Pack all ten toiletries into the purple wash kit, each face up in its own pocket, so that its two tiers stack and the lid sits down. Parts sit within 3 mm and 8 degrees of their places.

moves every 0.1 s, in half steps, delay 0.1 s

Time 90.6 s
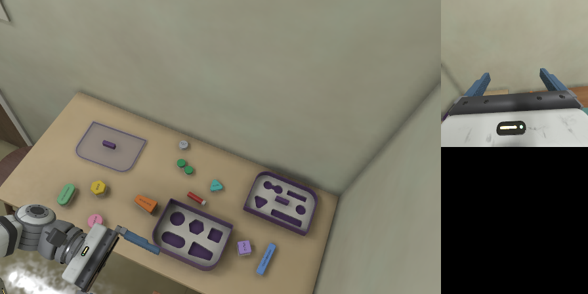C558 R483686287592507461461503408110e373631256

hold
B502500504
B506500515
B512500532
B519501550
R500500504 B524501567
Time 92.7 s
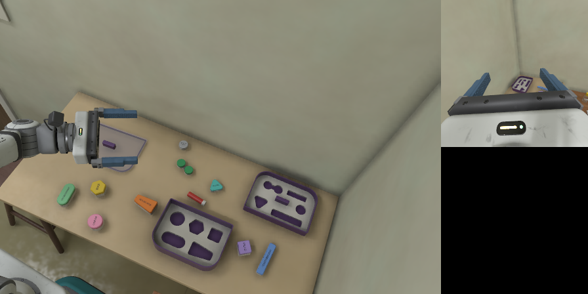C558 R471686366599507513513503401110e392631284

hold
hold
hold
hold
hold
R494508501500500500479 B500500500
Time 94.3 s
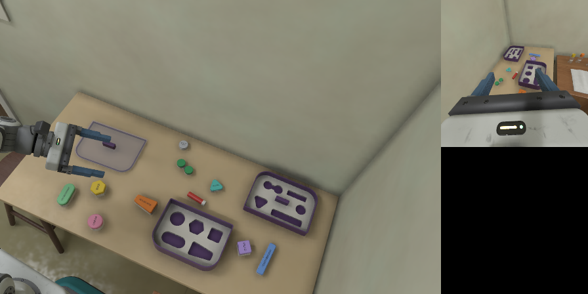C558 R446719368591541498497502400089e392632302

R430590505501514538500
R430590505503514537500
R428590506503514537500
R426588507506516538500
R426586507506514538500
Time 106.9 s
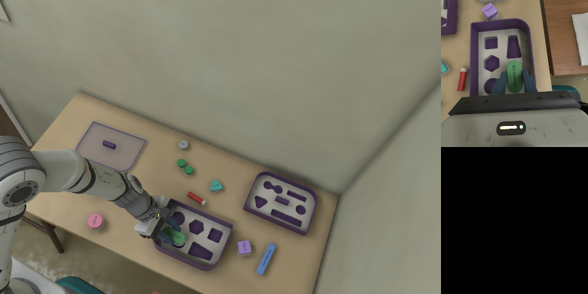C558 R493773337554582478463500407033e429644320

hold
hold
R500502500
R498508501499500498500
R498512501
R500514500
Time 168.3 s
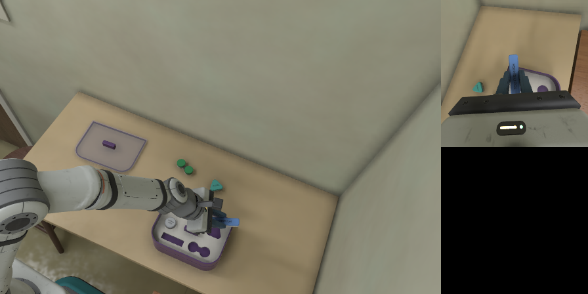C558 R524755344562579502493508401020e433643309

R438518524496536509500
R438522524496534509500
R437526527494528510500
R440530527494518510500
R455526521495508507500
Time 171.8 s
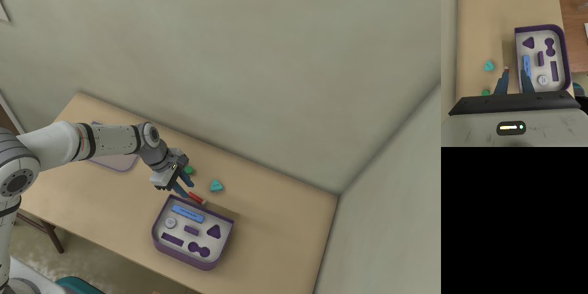C558 R500752369552582478462499407031e425647328

R486536600499502494500
R489558589499502494500
R491572574499500494500
R493578557498500497500
R493570541499500498500
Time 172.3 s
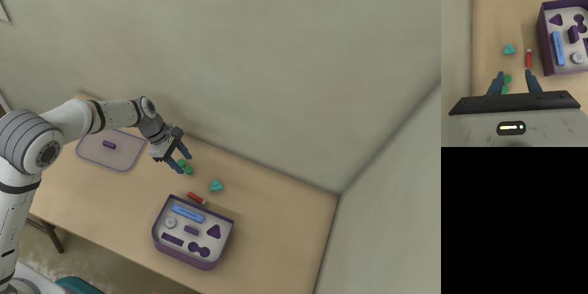C558 R498763391556579475461499408046e428658344

R496550525501500497500
R497530515
R498514505
hold
hold
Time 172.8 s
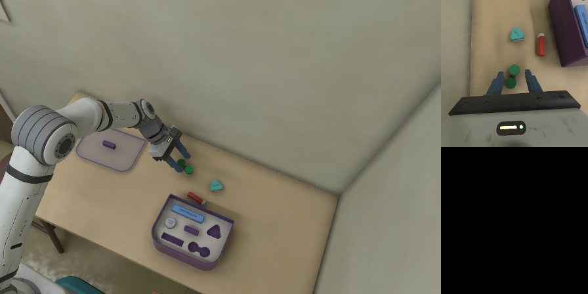C558 R497775398557578475461499408046e430667353

R500498500
hold
hold
R505504497
R513512495500502500500
R518520492
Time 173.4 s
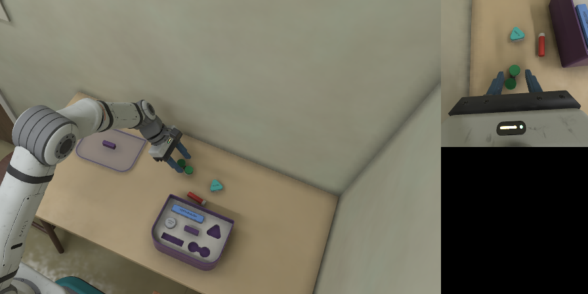C558 R498776397557578475460499408046e431668353

R521524493
R518518492
R514510492500500500460
R507506496500500500460
R502506499500500500460
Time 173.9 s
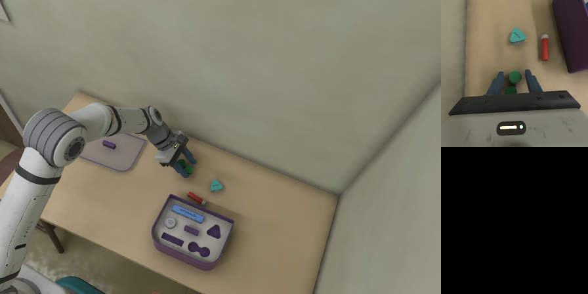C558 R502780396557578475460499408046e433670354

R500504500500500500460
R500500500500500500467
hold
hold
R499500498
hold
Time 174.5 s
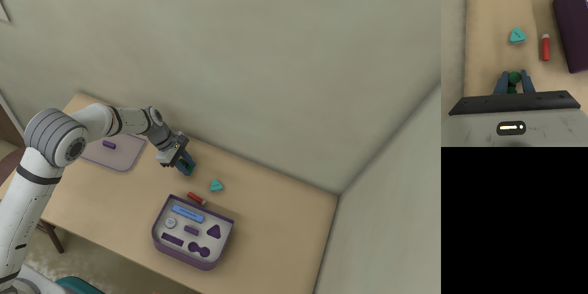C558 R502781396557578475460499408028e434671354

hold
hold
R500488500
R500474500
R501450497500498500500
R502430492500496500500
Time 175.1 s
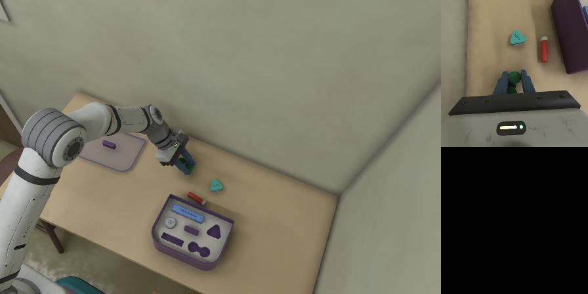C558 R502775395557578475460499408028e433668352

R507418471500492500500
R513418449500488500500
R517436424500486500500
R520460406500484500500
R521480396498484501500
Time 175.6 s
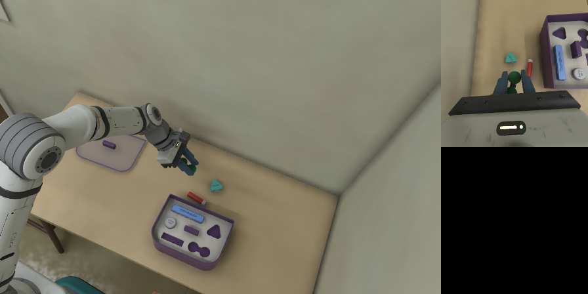C558 R505759383559579481469499405028e429655339

R522492393498484501500
R524498392500484500500
R524500392500484500500
R522498393500484500500
R522498393500484500500
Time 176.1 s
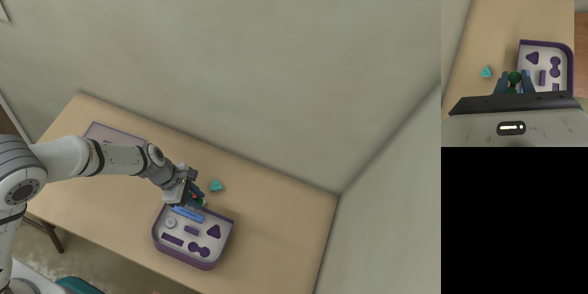C558 R511757355561579489484499401028e428645321

R520502394500484500500
R521508396500486500500
R518520410500490500500
R512528429499494498500
R507530459
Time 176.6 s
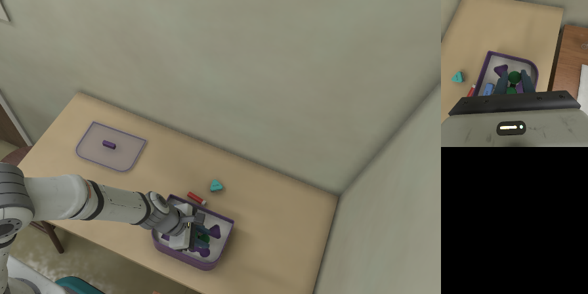C558 R516761328562579498497500400028e431641305

R504526486
R502516499
hold
hold
hold
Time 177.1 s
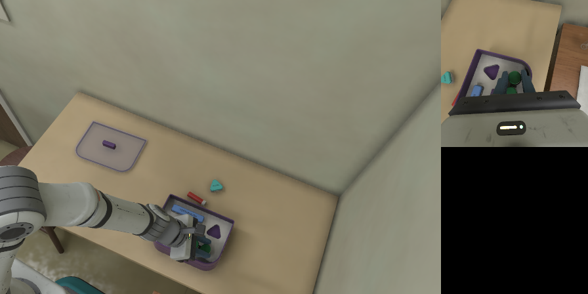C558 R516765326562578497497499400028e433642305

hold
R499504498
R498510497501502502500
R499516498
R500518500
R500518500
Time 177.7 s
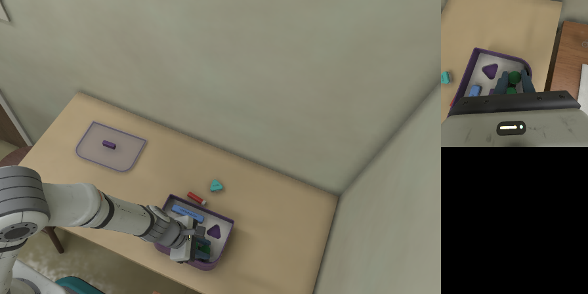C558 R516767326561579497496500400028e435643306

R500514500500500500510
R499508498500500500507
R499506498
hold
hold
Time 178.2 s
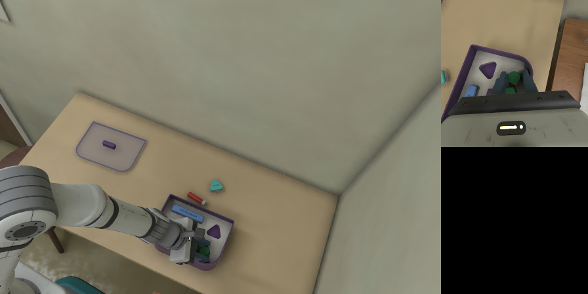C558 R516770326562579497496500400035e437644307

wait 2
R500488500
R499472503
R501446506
R503430517
R506434552499496498500
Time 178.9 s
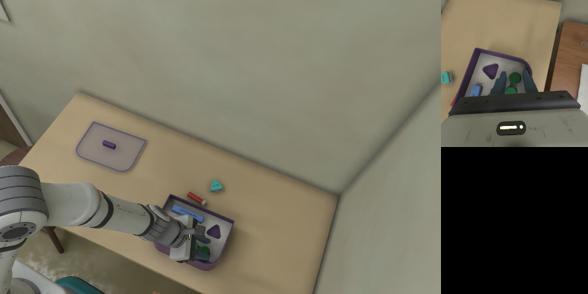C558 R516762327562579497496500400035e430640304

R509454589499490498521
R513478612500486500500
R513494617500484500500
R511498618500484500500
R511500620500484500500
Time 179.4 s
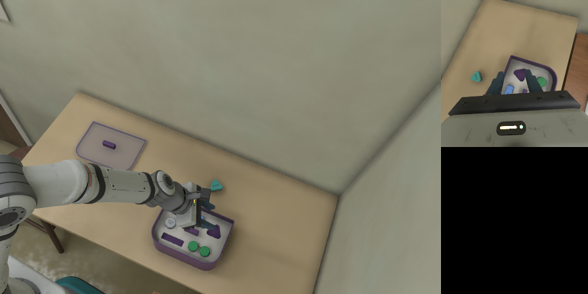C558 R519754351562578503506499400055e430643314

R512500619501484497500
R512506615501484497500
R510534598502484499500
R507564577502484499500
R504584544502486499500
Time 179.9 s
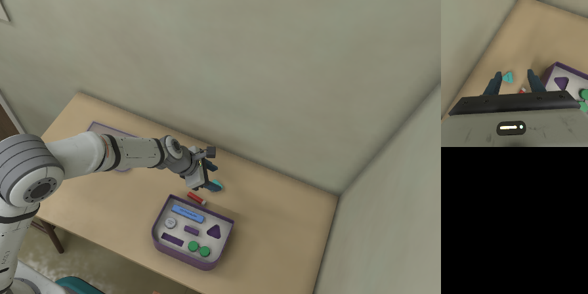C558 R522757378562578510518498402056e435650325

R500584516502490499500
R497564499500494500500
R498540497
R499518498
hold
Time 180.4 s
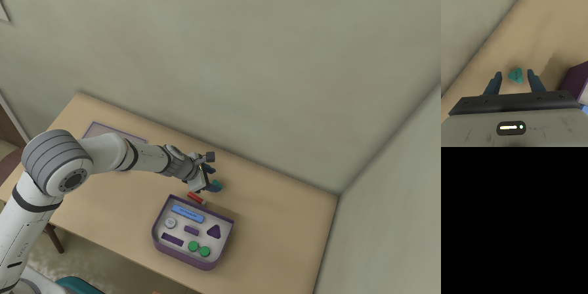C558 R522774384561578515526498403056e442659333

hold
hold
hold
R503506501
R504512500
R507520501
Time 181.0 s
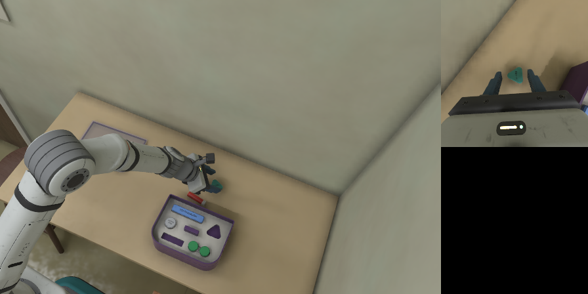C558 R522776384561578515526499403056e443659334

R510522501502500499500
R510518501
R507512501500500500460
R503506501500500500460
R500504500500500500460
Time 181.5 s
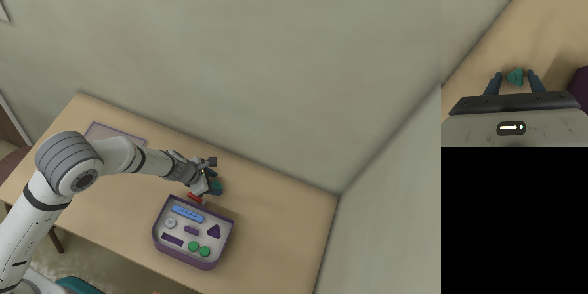C558 R524780384561578516526499403052e446663336

R500502500500500500460
R500502500500500500462
hold
hold
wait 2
R500490500
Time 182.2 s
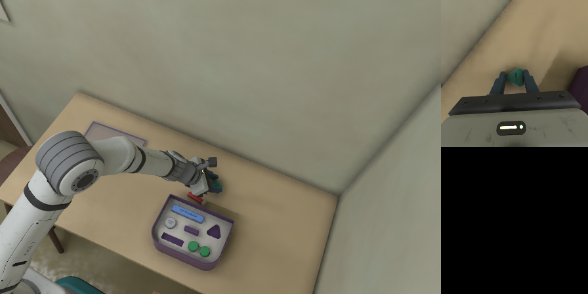C558 R524781384561577516526499403038e446663336

R500476500
R501450497500502500500
R501430493500506500500
R502416478500518500500
R501412461500528500500
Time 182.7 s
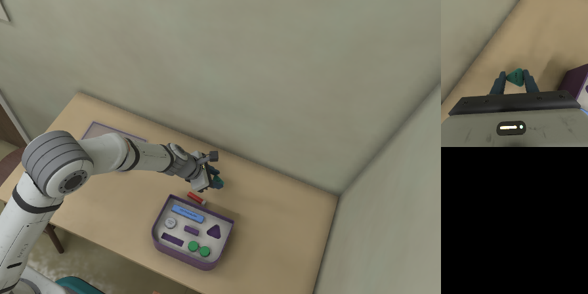C558 R524769383562578514523499403038e442658332

R500426436500536500500
R500448415500538500500
R500472403500538500500
R499490397498538501500
R500502394498540501500
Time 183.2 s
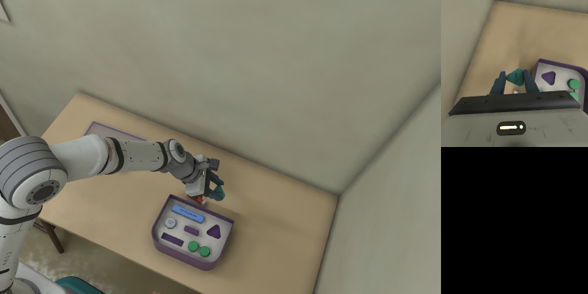C558 R524755363563578494491500400038e435649323

R500512399498538501500
R498528416498532501500
R498540436499524498500
R498540464499514498500
R499530487
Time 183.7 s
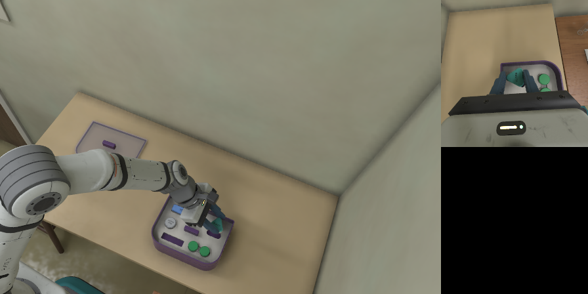C558 R524762342559577477464499407038e438648319

R499516498
hold
hold
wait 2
R498506501
R497510502
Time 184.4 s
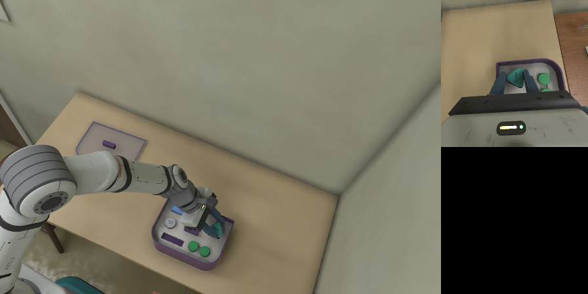C558 R524764341559577476463499407038e440650320

R497516502
R498518501
R500516500
R500514500500498500510
R500508500500498500506
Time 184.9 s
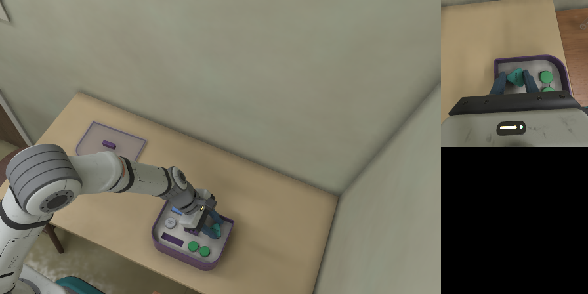C558 R523769341559577476463499407038e442652322

R502504499
hold
hold
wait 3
R499488498
R501474502
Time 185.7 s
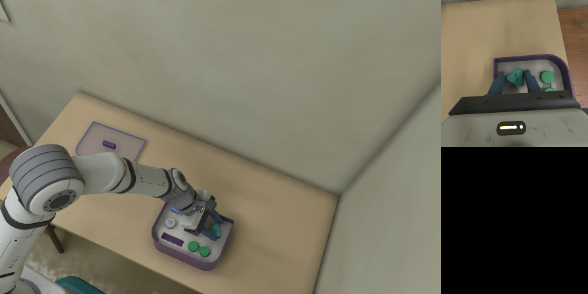C558 R524769341559577476464499407044e442652321

R507454512502496496500
R514444524505490493537
R519454538507478492500
R524476546507468492500
R523492549508464493500
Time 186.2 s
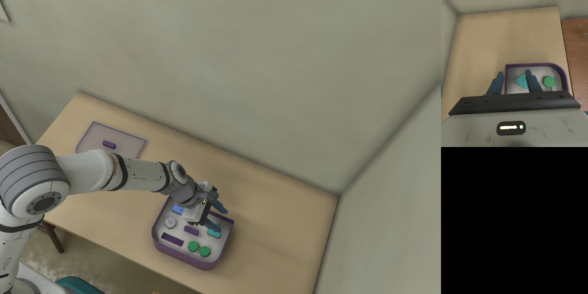C558 R526759346564575484471503404051e437648318

R520498548507462496500
R514500549505460497500
R511500551505460497500
R504500551504460500500
R495498549502460503500
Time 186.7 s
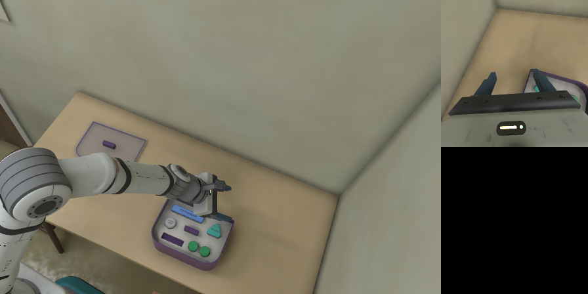C558 R531758361567573513509509401081e439649317

R486498545500460504500
R475500542498462505500
R466500533496462509500
R457498526494462510500
R455498518492462509500
